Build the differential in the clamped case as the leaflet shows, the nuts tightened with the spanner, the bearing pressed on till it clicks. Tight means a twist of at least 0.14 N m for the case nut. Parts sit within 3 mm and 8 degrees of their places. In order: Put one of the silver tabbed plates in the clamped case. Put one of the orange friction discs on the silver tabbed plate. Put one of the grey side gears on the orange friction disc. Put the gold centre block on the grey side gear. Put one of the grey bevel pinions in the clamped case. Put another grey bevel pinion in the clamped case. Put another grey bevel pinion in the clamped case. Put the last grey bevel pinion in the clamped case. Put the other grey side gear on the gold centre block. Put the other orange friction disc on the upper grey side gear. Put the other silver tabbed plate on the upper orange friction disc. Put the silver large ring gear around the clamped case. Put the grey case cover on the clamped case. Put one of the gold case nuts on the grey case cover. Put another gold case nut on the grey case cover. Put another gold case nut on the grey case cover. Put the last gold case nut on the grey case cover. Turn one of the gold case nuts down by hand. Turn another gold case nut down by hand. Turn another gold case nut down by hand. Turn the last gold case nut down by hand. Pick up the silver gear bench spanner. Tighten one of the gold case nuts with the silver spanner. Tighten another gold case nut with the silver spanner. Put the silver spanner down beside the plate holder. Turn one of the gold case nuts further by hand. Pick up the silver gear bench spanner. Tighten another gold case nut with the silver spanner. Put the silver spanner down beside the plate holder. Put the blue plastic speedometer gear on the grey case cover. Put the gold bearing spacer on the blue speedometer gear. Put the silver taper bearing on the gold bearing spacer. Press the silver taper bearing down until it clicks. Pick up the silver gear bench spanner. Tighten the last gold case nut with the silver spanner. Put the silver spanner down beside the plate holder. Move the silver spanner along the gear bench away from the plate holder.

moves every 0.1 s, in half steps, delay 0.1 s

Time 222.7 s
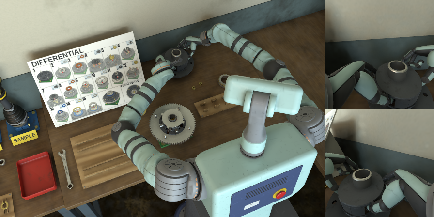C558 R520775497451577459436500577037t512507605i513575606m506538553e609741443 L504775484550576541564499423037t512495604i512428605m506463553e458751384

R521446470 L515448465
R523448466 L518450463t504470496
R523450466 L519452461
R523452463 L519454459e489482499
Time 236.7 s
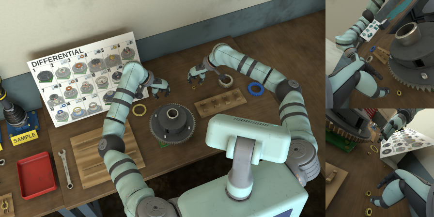C558 R531781460500600500400500506014t512521604i513557606m505537562e610737414 L494772435501600499402500479013t513479605i513442605m506463562e453744364

L497544497
L499518496
L500502497
hold
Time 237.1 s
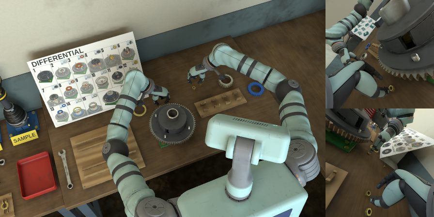C558 R531781460500600500400500506014t512521604i513557606m505537562e610737414 L494781435500600500402500480013t513479605i512443605m506463562e454747363

hold
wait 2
L499496496
R499496496
L499496496
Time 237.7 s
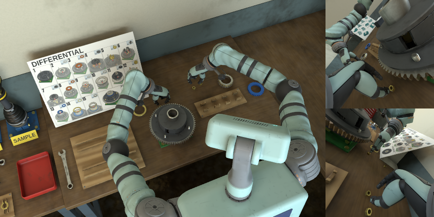C558 R531781460500600500400500506014t512521604i513557606m505537562e610737414 L494781435500600500402500479013t513479605i512443605m506463562e454747363

hold
hold
L497504497500490500500
L496512496500478500500
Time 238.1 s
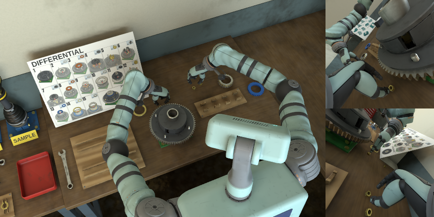C558 R531781460500600500400500506014t512521604i513557606m505537562e610737414 L493782435500600500403500477013t513479605i512443605m506463562e453748362

L493520495500470500500
L493524495500468500500
L495524497500480500500
L497520497
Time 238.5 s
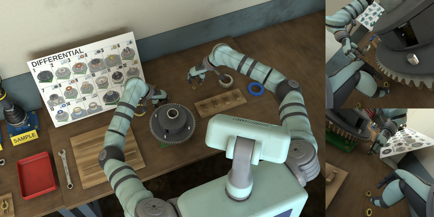C558 R531781460500600500400500506014t512521604i513557606m505537562e610737414 L492787435500600499409500458013t513479605i512443605m506463562e450752358

L500510497
hold
hold
L500498497t500495499i500503500
Lt500493499i500505500
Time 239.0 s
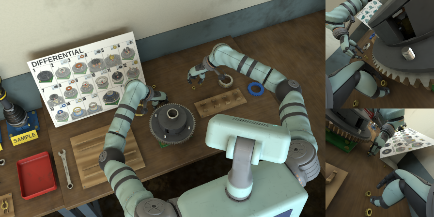C558 R531781460500600500400500506014t512521604i513557606m505537562e610737414 L492789435500600499409500458012t513478605i512443605m506463562e450753358

Li501505500
Lt500496500i501506500
Lt500497500i501506500
Lt500497500i501506500
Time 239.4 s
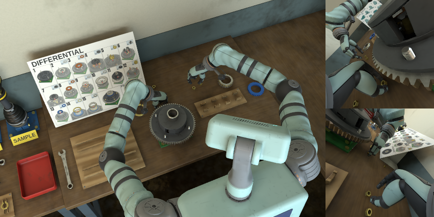C558 R531781460500600500400500506014t512521604i513557606m505537562e610737414 L492789435500600499409500458004t513472604i513448606m506463562e450753358

L500498497501498501500t500500499i500503499
Lt500496499i500506498
L499498496500500500500t501492498i501509497m500500497
Li501507498
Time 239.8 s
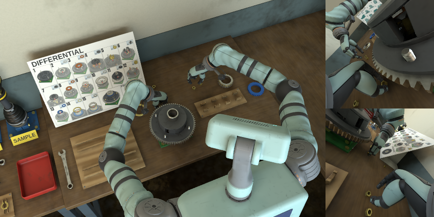C558 R531781460500600500400500506014t512521604i513557606m505537562e610737414 L492789435500600500410500457002t513472604i513450606m506463561e450753358

Lt501491497i502508497
Li501508497m500500497
hold
L499496499t500493498m500500497
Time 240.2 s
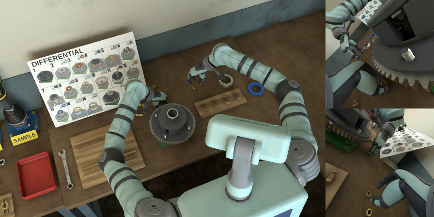C558 R531781460500600500400500506014t512521604i513557606m505537562e610737414 L492789435500600500410500457002t513471604i513450605m506463557e450753358

L499484499
L500468497m500500498
L499448490500496500500
L498432483500490500500t501492498m500500498
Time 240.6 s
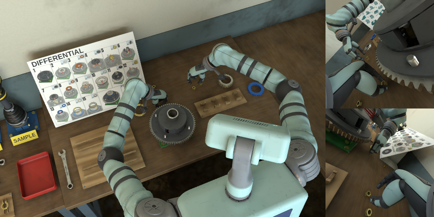C558 R531781460500600500400500506014t512521604i513557606m505537562e610737414 L492783434500600500410500456002t513472604i513451605m506463555e448751358

L496414474500484500500
L494402463500476500500
L489408443500464500500e445470469
L486424427500452500500m500499499
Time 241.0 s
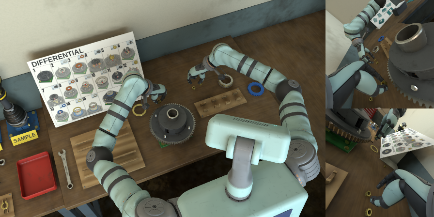C558 R531781460500600500400500506014t512521604i513557606m505537562e610737414 L491764426499600500420500440002t513472604i513451605m506463554e438743353

L486454424499450499500
L488482430499456499500
L493510456499472499500
L498526486
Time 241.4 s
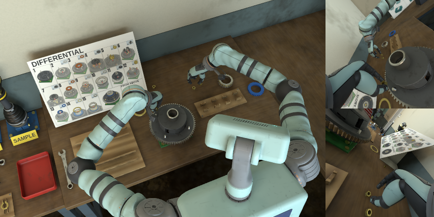C558 R531781460500600500400500506014t512521604i513557606m505537562e610737414 L488759413500600501443501418003t513472604i513451605m506462553e427740343

L501520499
L500506500
hold
hold
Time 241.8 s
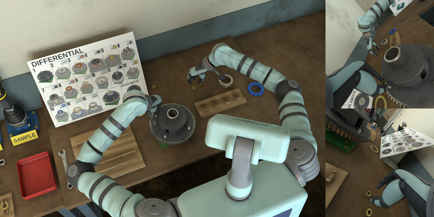C558 R531781460500600500400500506014t512521604i513557606m505537562e610737414 L488762413500600500443500418003t513472604i513451605m506462553e427742342

hold
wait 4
L501498499
hold
hold
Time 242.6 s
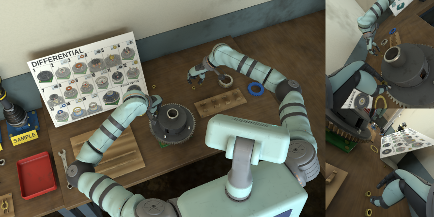C558 R531781460500600500400500506014t512521604i513557606m505537562e610737414 L488762413500600500443500418003t513472604i513451605m506462553e428742343

L501496499
hold
L500502497
L497510497
L496512498
L499510499t502491497i501507498
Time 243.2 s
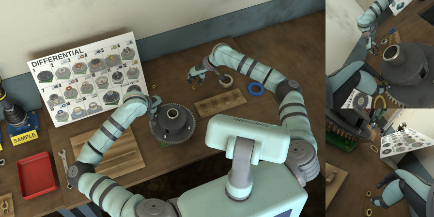C558 R531781460500600500400500506014t512521604i513557606m505537562e610737414 L488765413500600500443500418003t513472604i513451605m506462553e427743342

L500508500
L501508499
L500508497
L500506497
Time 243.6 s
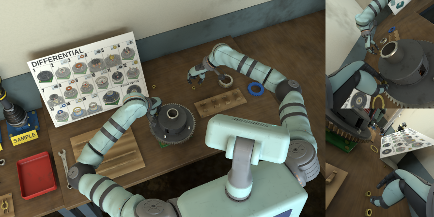C558 R531781460500600500400500506014t512521604i513557606m505537562e610737414 L488767413500600500443500418002t514471604i513450606m506462553e428745342

L501502499
L501500499
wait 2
Lt500496499i501504499
Lt500499500i500500501
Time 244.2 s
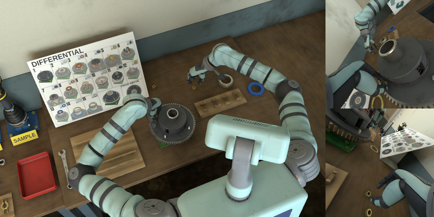C558 R531781460500600500400500506014t512521604i513557606m505537562e610737414 L488768413500600500443500418004t513473604i513449606m506462553e428745341

Lt500501500i500499500
Lt500501500i500498500
Lt500502500
Lt500503500i499497500
Lt500505500i499495500m500502503
Lt500504500m500501503
Lt500502500m499501506
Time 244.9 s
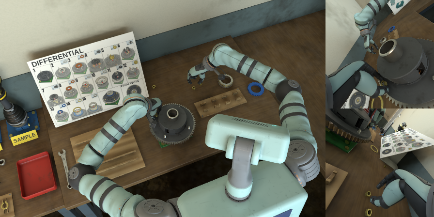C558 R531781460500600500400500506014t512521604i513557606m505537562e610737414 L488768413500600500443500418010t513477604i512445606m506463554e428745341

hold
hold
Lm500500502
Lm500500502
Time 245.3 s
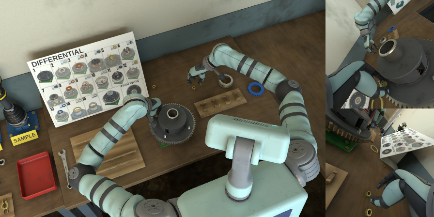C558 R531781460500600500400500506014t512521604i513557606m505537562e610737414 L488768413500600500443500418012t513478604i512443606m505464561e428745341

hold
Lm500500502
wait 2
L499480499
L496462501
L492444515501496501500
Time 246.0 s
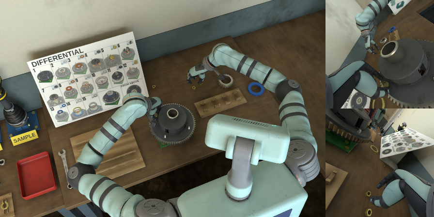C558 R531781460500600500400500506014t512521604i513557606m505537562e610737414 L487764414500600500443500418012t513478604i512443606m505464562e427743342

L491436532503492503500
L497472559504488507500
L500520584504482510500e551512551
L502546595505480512500
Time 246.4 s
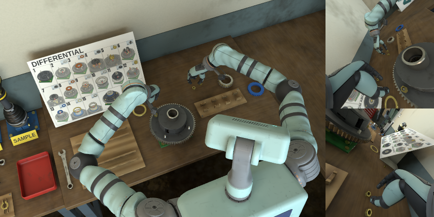C558 R531781460500600500400500506014t512521604i513557606m505537562e610737414 L486759426496600501451499413012t513478604i512443606m505464562e433738351

L503554594508478512500
L501558591508478512500
L501556591508480512500
R500496497 L502554589508480512500
